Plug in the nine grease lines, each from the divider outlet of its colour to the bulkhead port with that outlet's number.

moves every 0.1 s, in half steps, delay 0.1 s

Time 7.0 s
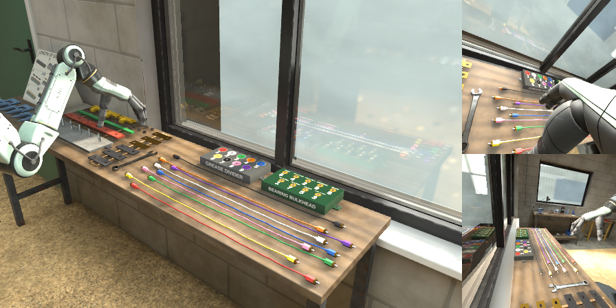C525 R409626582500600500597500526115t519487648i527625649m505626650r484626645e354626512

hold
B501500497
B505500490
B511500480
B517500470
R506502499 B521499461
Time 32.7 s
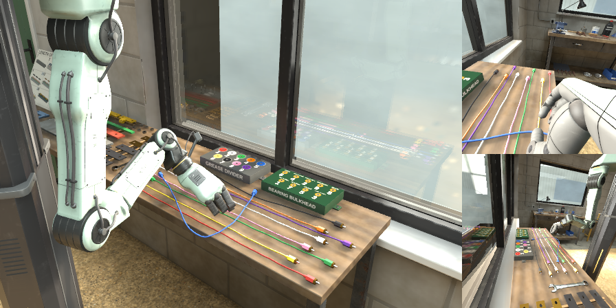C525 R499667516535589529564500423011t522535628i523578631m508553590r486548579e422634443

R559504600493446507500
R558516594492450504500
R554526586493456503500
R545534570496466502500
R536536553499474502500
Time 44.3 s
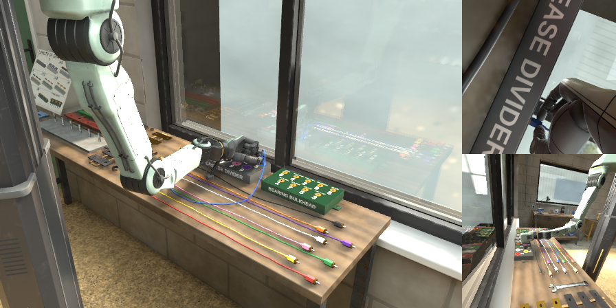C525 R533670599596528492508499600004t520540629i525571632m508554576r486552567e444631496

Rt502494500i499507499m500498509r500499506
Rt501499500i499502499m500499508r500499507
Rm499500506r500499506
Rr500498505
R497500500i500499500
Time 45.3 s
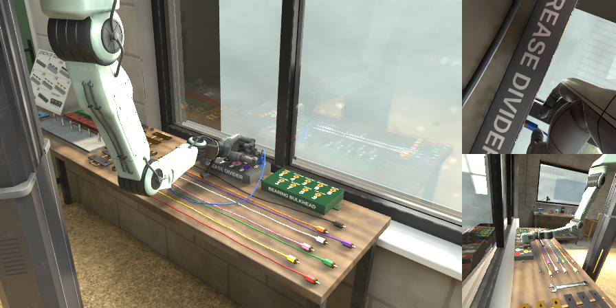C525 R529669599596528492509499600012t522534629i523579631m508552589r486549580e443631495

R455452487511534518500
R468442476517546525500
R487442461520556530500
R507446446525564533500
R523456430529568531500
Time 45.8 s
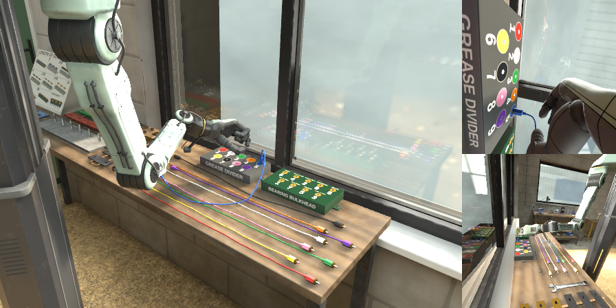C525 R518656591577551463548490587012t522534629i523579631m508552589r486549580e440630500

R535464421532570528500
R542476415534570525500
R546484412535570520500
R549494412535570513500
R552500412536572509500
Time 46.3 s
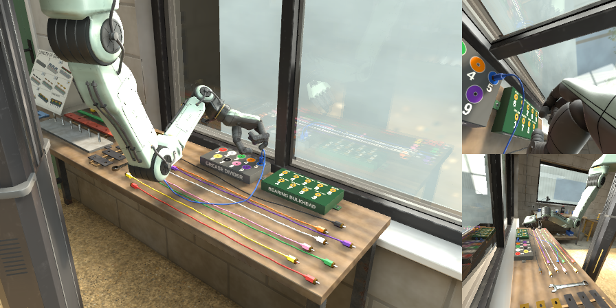C525 R525650571536578449589486543012t522534629i523579631m508552589r486549580e448627506

R552506412536572504500
R552510412536572499500
R553516413533572492500
R553520417531572488500
R550524418529572484500
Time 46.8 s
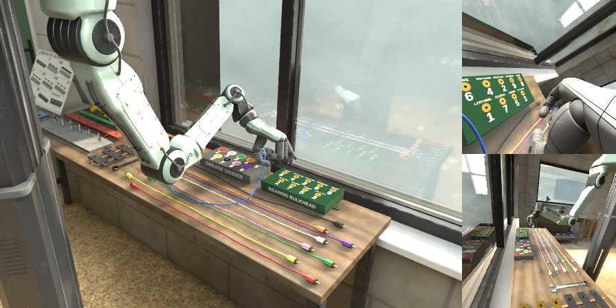C525 R538653548505594467595485473012t522534629i523579631m508552589r486549580e458626502

R549526419527574480500
R548530424522574476500
R548532426518572476500
R546534427514572473500
R545536431511572471500
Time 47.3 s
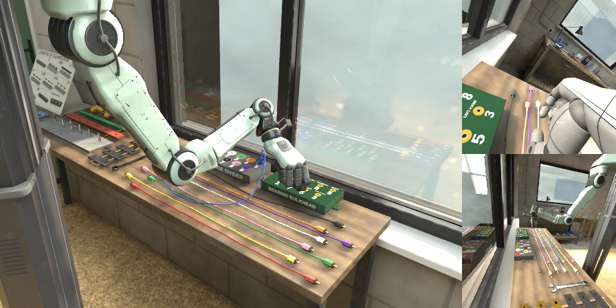C525 R553662525510599489545485412012t522534629i523579631m508552589r486549580e466624499

R541538436508570471500
R537540443506568472500
R528538454502560477500
R522534466501550481500
R512528479503538485500
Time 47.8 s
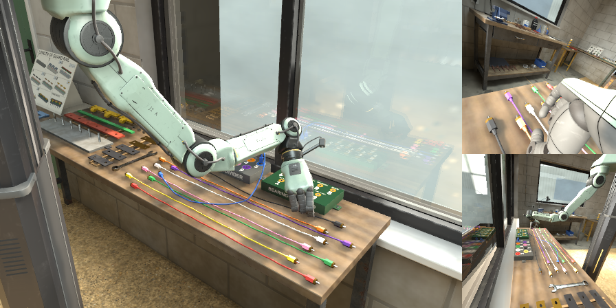C525 R563672510526595484487487402012t522534629i523579631m508552589r486549580e479618500

R503524490504526491500
R501514496504514495500
hold
R500498500500500500500
hold
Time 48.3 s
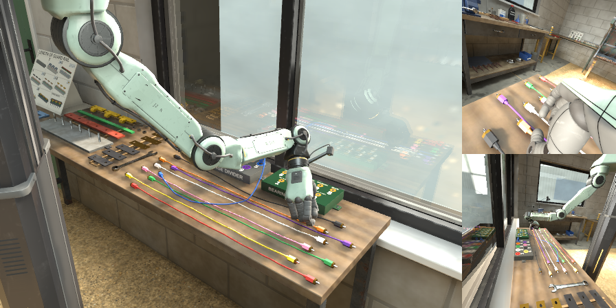C525 R564677507530594480465492407012t522534629i523579631m508552589r486549580e484614501

R500500500
R511506495
R523514489
R525524489
R521530491
R514524495
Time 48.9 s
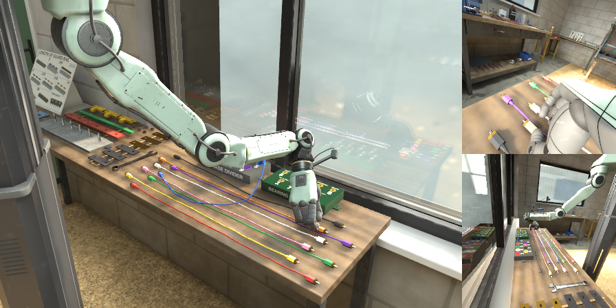C525 R568680505529594480465491407012t522534629i523579631m508552589r486549580e488611502

R504518498
R501512498
hold
hold
Ri500499500
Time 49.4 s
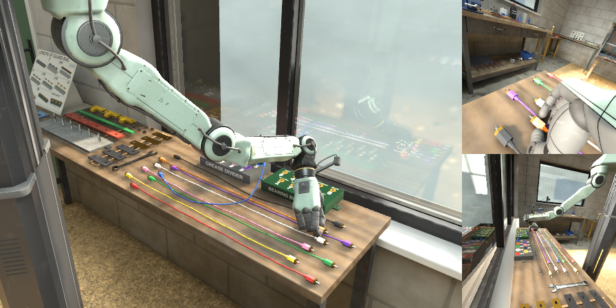C525 R570685505530594480465491407012t522534628i523578630m508552589r486549580e491608503

Rt501503500i501496500
Rt501504500i501495500
Rt500504500i500495500
Rt500503500i500495500
Ri500495500
Rt500502500i501495500
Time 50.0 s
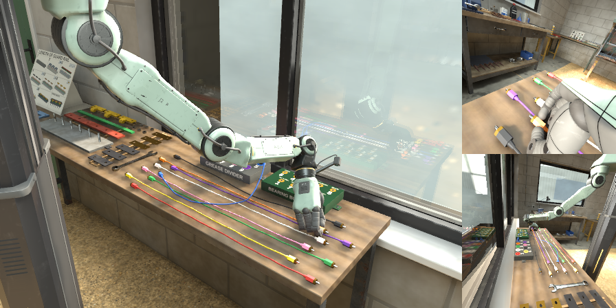C525 R570685505529594480465492407005t522538628i524573631m508552589r486549580e491609503

Rt500498500i500498499
Rt500503499i501495498m500500499r500500498
R499498502m500500497r500500496
R500496500m500500496
R500490500t500504499i500496499m500500496r500500496
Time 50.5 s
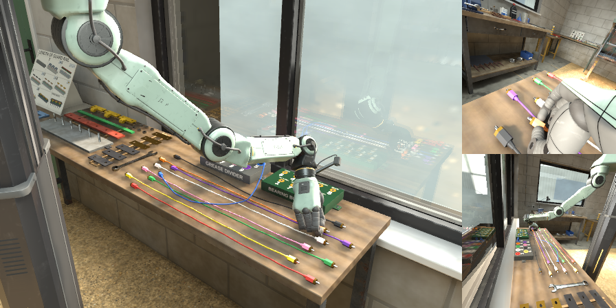C525 R570685505529594480465492407002t522539628i525569630m508552588r486549578e491609503

R500484500t501505498i501496498m500500496r500500497
R500478500i501495498m500500496r500500497
R500472500t501506497i501494497m500500496r500501497
R500478500t500505499i500495498m500500496r500501497
Rt500503499i500496498m500501497r500501497
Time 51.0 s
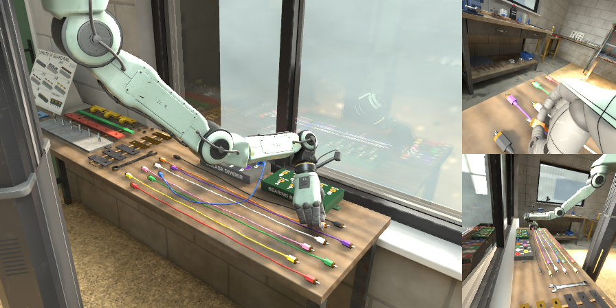C525 R570680505529594481465492407000t522540628i525568631m508552581r486549573e489610501

Rr500501498
Ri501496498
hold
R502486501499492502500t500506498i501494497
R502468504495480504500t501509496i502491495
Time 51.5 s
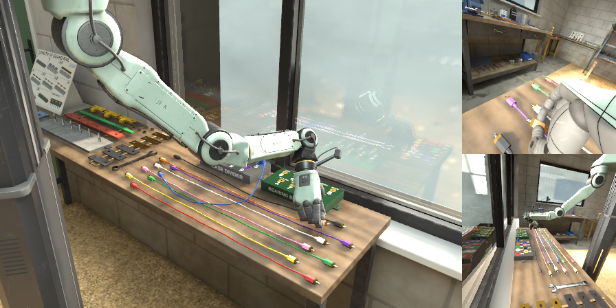C525 R570679505529594480465491407001t522540629i525568631m508553578r486550570e489611501

R496454509494470505500m500501499r500501499
R492444514493460507500t501511495i502489494m500501498r500501498
R486440522493450510500t501512494i502488493
R478440534492444514500t501513494i502487493
R472442542490440517500i503487492m500500501r500500501
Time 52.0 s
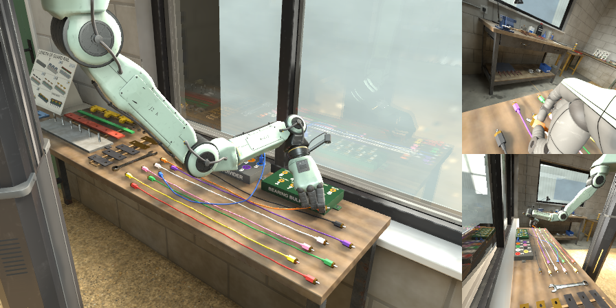C525 R569666508529595485497485401001t522541628i525568631m508554577r486551568e478619498

R468446551489436522500t502514494i503486492
R461452561487432525500t502514493i502485491m500499502r500499502
R456458567483430527500t502515493
R452466574480432528500t504516492
R450472580476432527500t504516492i502484490
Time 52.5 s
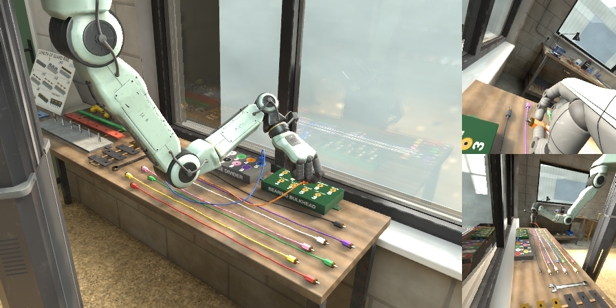C525 R560653521517598488552481417000t521541629i529566631m508553578r486551569e467625496

R448480581471432523500
R449486584468434521500t504517491i504483488m500500499r500500499
R448490586465434517500
R448492588463434510500t505518490i504482487m500501499r500501499
R447496590461434506500
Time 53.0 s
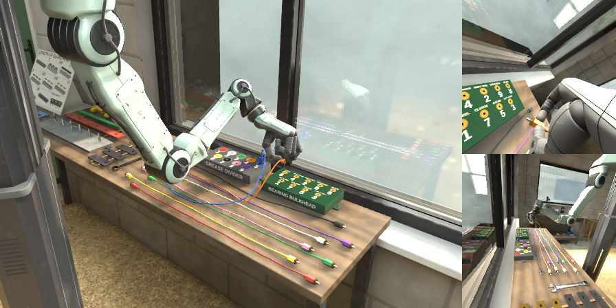C525 R545646543508595469594482471000t521541629i524567632m508553578r486550569e460625502

R449500591462434502500t503519490i504481487m500501499r500501499
R451504591462434497500
R452508594463434490500t501520489i504481486
R453510592465434484500
R457516590467434481500
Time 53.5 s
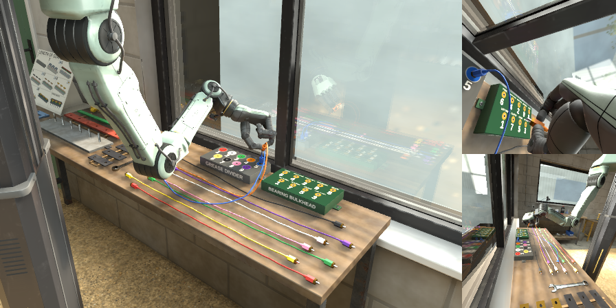C525 R532645567534578447591486538000t524541629i525567632m508554577r486552568e450625507

R461520588470432476500
R467526587474432474500
R471534580477434471500
R481540570480438470500
R492548559484444471500
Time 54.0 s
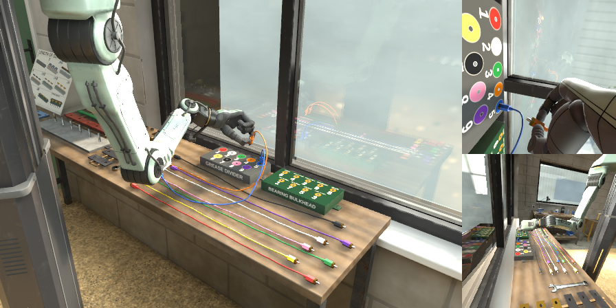C525 R522650595582547467542491590000t524541629i525567632m508554577r486552568e442629503

R504550542488454476500
R511550525491464481500
R515540511494476488500
R513530502495486494500
R508514499
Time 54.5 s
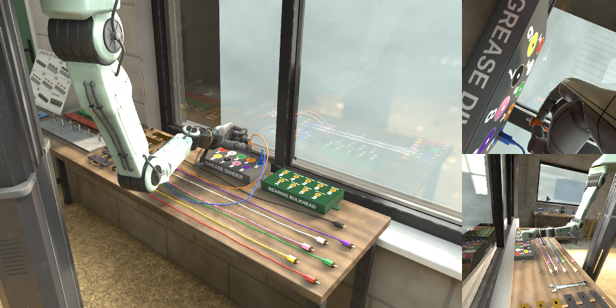C525 R523660607596526495505499600000t524541629i525567632m508554577r486552568e442631497

R504504498500496500500t501516493i503484489m500500498r500500499
Rt500511495i502488492r500501498
Rt500509496i502490493
R500500500
Rr500500501
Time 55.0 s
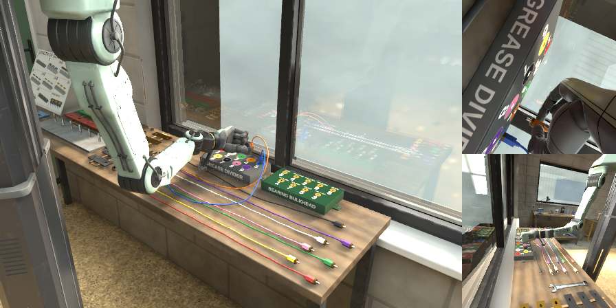C525 R524663607597524500500500600001t523541629i526567632m508554575r486552566e442631496

hold
hold
hold
hold
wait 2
R500512500502502497500
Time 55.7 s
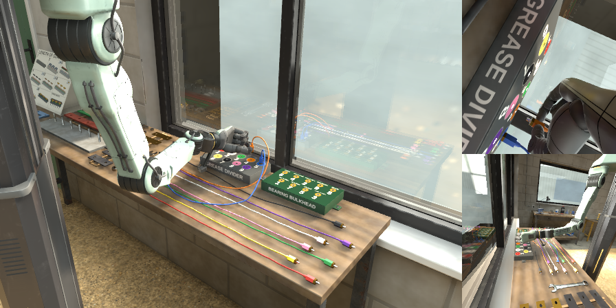C525 R524663607597524500500500600001t523541629i525567631m508554575r486552567e442631496

R500524503502502494500
R500526503
R500522500500500497500t501511495i502488492m500500501r500499500
R498518499t500509496i501489493
R498514499
